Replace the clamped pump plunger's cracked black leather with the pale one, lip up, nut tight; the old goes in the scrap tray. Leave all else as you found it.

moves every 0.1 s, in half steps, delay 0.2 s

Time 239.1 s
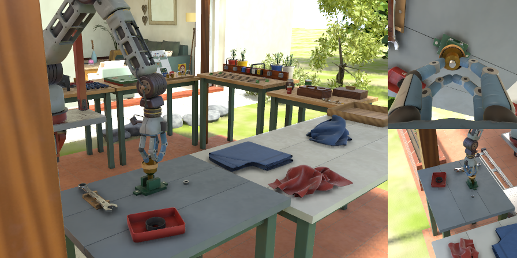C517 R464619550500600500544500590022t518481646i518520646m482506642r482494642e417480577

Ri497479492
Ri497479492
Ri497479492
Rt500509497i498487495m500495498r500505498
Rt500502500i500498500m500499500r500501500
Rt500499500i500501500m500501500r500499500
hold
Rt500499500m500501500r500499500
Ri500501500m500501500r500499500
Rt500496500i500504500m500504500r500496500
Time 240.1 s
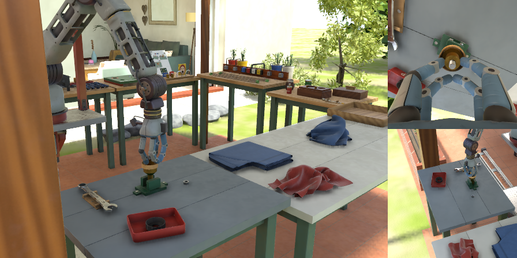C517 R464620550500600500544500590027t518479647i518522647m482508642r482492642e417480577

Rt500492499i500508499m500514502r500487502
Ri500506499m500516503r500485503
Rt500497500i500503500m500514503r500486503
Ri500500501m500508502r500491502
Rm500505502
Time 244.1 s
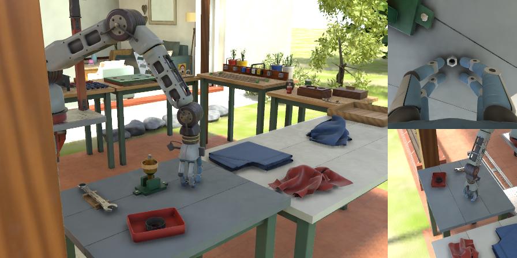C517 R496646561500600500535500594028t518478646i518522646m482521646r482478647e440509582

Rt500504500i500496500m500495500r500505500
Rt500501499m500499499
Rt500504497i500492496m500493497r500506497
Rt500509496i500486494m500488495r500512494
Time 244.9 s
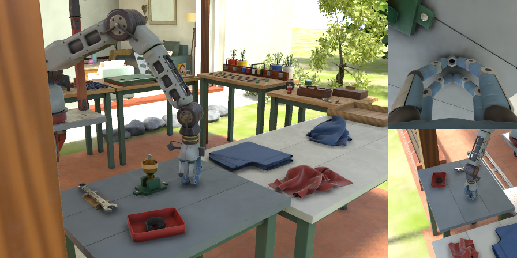C517 R496646561500600500535500594014t518485646i518515646m482506643r482494643e440509582

hold
R500496500
R500474500499494502500
R496446499499484502500
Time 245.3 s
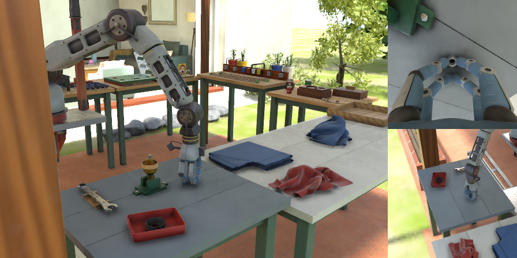C517 R496646561500600500535500594014t518485646i518515646m482506643r482494643e440509582

R487422497500468500500
R477412494500452500500
R461414491500440500500
R445420489502434501500
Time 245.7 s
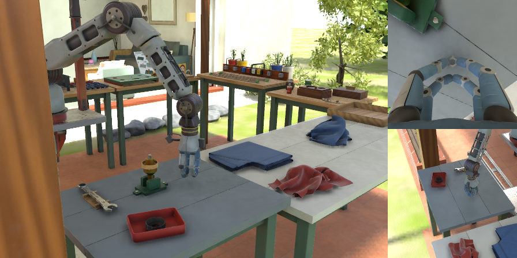C517 R494633561500600500519500598014t518485646i518515646m482506643r482494643e434497584

R433428487500432503500
R427434485499430502500
R425438485500432500500
R425442485500436500500
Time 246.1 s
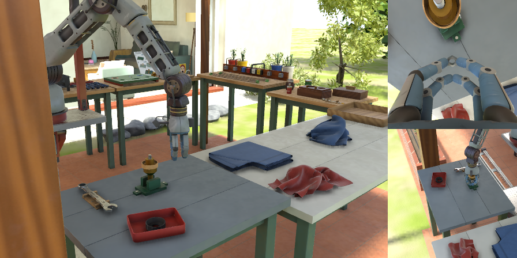C517 R482617559500600500470500595014t518485646i518515646m482506643r482494643e422482584

R433466487499446502500
R445492489500458503500
R468514492500472503500
R487522497500484500500
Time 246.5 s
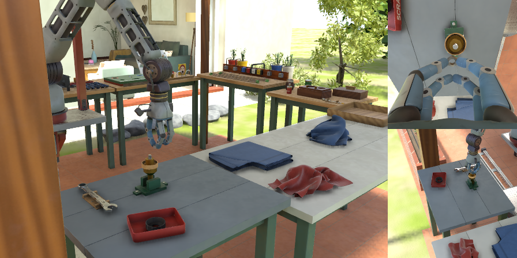C517 R466607556500600500433500574014t518485646i518515646m482506643r482494643e411472584

R498518499
R500506500
hold
hold
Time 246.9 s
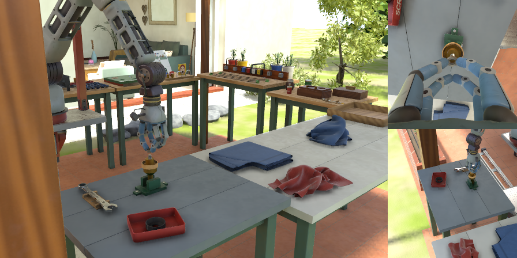C517 R463610555500600500425500566014t518485646i518515646m482506643r482494643e412473583

hold
R500504500
R500510500
R500512500
R500512500
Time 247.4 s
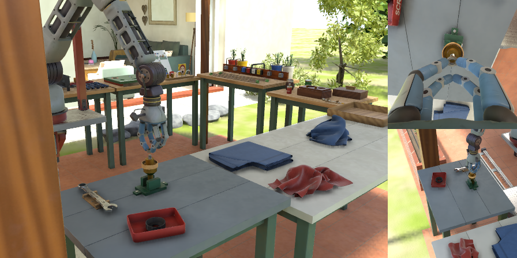C517 R464611555500600500425500567014t518485646i518515646m482506643r482494643e412474582

R500512500
R499512502
R499510502
R500508500
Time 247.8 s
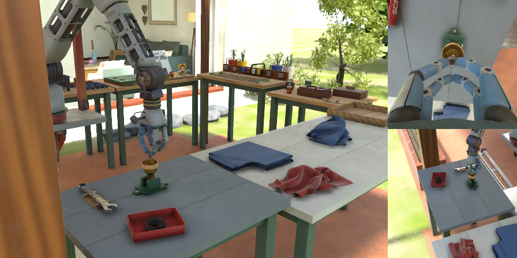C517 R464614555500600500425500567014t518485646i518515646m482506643r482494643e414475582

R500506500
hold
R500502500
hold
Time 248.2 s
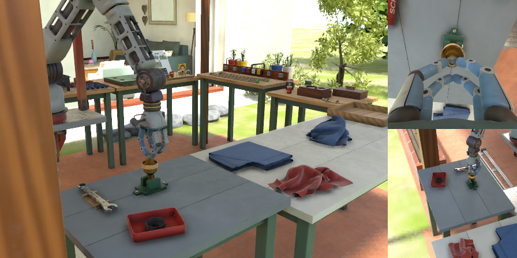C517 R463615555500600500425500567014t518485646i518515646m482506643r482494643e414476581

hold
R501502498500518500500
R505502497500542500500
R508502491500574500500
R509502486500600500500
R505502484500614500500
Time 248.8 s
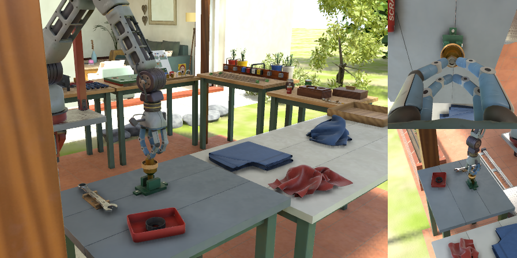C517 R464615554500600500441500581014t518485646i518515646m482506643r482494643e415476581

R502502481500616500500
R498502480501618498500
R494502482501618498500
R490500484500616500500
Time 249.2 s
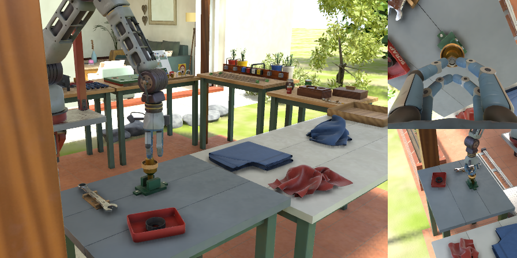C517 R465615551499600500520500598014t518485646i518515646m482506643r482494643e415477579

R487502487500616500500
R485502490498618499500
R482500493498618499500
R481502498500616500500
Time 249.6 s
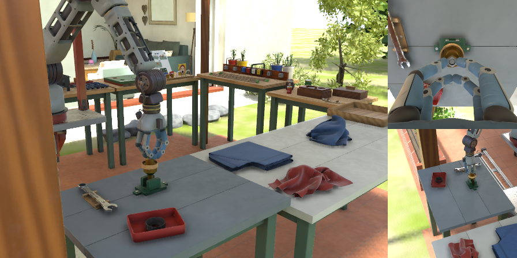C517 R463615548500600500588500548014t518485646i518515646m482506643r482494643e414477577

R482502500500616500500
R481502505500618500500
R482502509500618500500
R486502511500616500500
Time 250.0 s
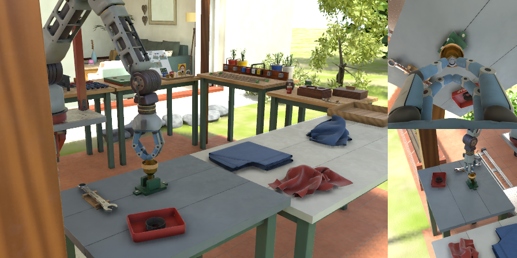C517 R459615547500600500593500464014t518485646i518515646m482506643r482494643e412476577

R489500514500616500500
R492500516500616500500
R495502519500618500500
R499502520500618500500
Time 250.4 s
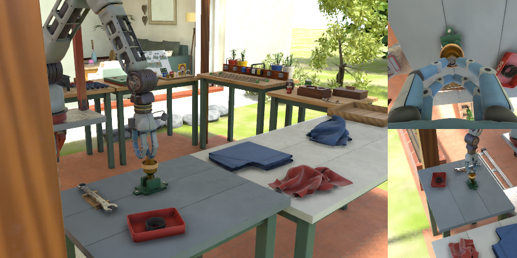C517 R456615550500600500533500406014t518485646i518515646m482506643r482494643e411474578

R505502519500616500500
R509502518500616500500
R510502516500618500500
R514502511500618500500
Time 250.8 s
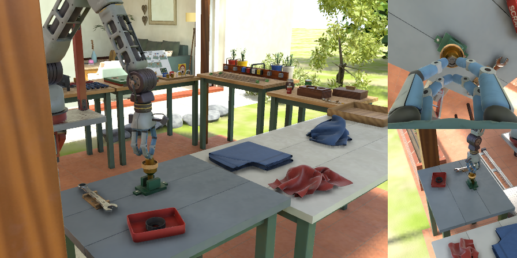C517 R456615554500600500450500413014t518485646i518515646m482506643r482494643e411474581

R516502508500616500500
R517500504500616500500
R517500501501614498500
R513502500501580498500
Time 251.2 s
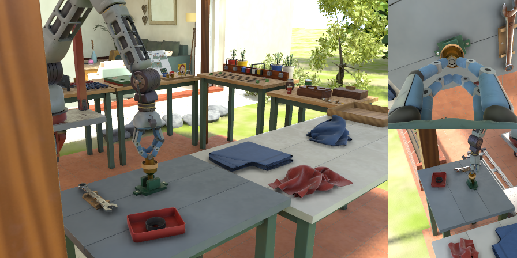C517 R459615556500600500402499482014t518485646i518515646m482506643r482494643e413475582

R506502499500534500500
hold
hold
R500500500500496500500t500510496i500487495m500494497r500506497
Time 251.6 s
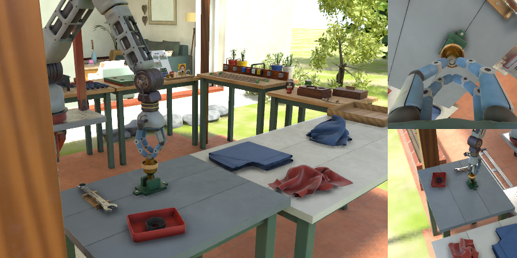C517 R462616556500600500404500529014t518485646i518515646m482506643r482494643e414475582

R499500502500490500500t500504498i500494498m500497499r500503499
R496500502500470500500t500499500i500500501m500501500r500499500
R492500501500448500500i500501500
R487502500500420500500t500499500m500501500r500499500
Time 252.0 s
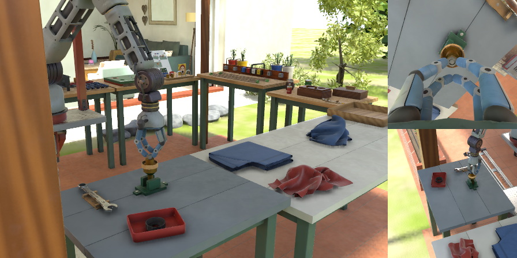C517 R461615556500600500403500523015t518484646i518515646m482507643r482494643e414475582

R484502497500396500500i500501499m500501500r500499500
R482500493500386500500t500498500i500501499m500502500r500498500
R485500490500384500500t500495500i500504500m500507501r500492501
R487500487500384500500t500495500i500505500m500510502r500490502
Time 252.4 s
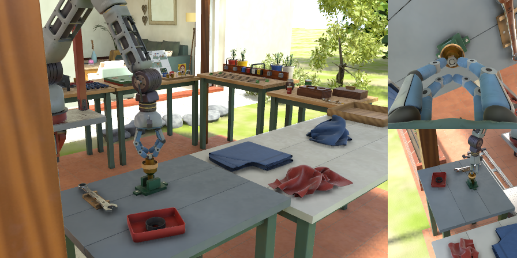C517 R458616556500600500408500460020t518482647i518518647m482508643r482492643e412474581

R490500484500384500500t500497500i500503501m500510503r500490503
R493500484499384502500t500500499i500501500m500507502r500493502
R497500482499384502500t500501500m500504501r500495501
R501500483500384500500m500503501r500497501
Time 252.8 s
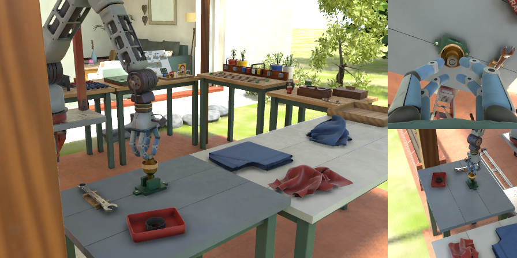C517 R456616553500600500470500405028t518477647i518522647m482518646r482483646e411474580

R505500481500384500500
R508500484500384500500
R511500486499384502500
R514500489499384502500
